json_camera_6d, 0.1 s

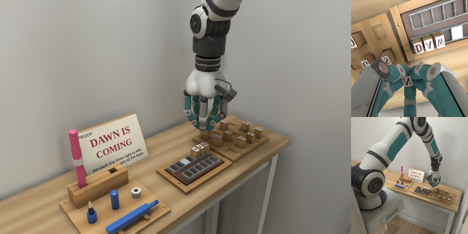R 74 18 718, -1 89 46, -87 -23 43, 12, tips 0 -15 146, 11 -3 145, 7 9 145, -9 14 146, -15 -5 146. Base. Camera 420, 1 -89 -45
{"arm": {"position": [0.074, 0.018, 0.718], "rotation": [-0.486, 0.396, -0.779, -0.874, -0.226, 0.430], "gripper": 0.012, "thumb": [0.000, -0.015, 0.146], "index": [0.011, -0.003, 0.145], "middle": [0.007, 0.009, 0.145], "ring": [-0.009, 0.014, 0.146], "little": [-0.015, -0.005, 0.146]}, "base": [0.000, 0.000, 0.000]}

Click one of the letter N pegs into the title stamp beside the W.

{"arm": {"position": [0.052, 0.036, 0.681], "rotation": [-0.486, 0.393, -0.781, -0.874, -0.225, 0.431], "gripper": 0.000, "thumb": [0.000, 0.001, 0.137], "index": [-0.004, 0.001, 0.135], "middle": [-0.004, -0.004, 0.134], "ring": [0.003, -0.006, 0.132], "little": [0.004, 0.001, 0.135]}, "base": [0.000, 0.000, 0.000]}
